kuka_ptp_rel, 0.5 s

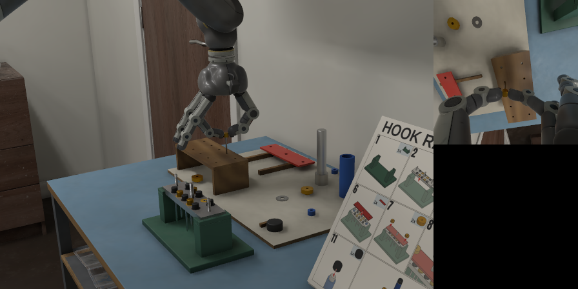R joints 20 51 34 83 -49 64 -156, 696 25 121, 0 0 -100, -95 33 0, 9, tips 0 -19 157, 30 109 169, 0 14 160, -30 108 169. Torso joints 773. Base. Camera -24 -1138 540, 49 82 -31, 85 -53 -5

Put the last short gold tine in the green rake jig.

PTP_REL {A1 5.39, A2 -4.67, A3 1.05, A4 5.07, A5 1.54, A6 -0.46, A7 -3.20}
GRIP(0.0)
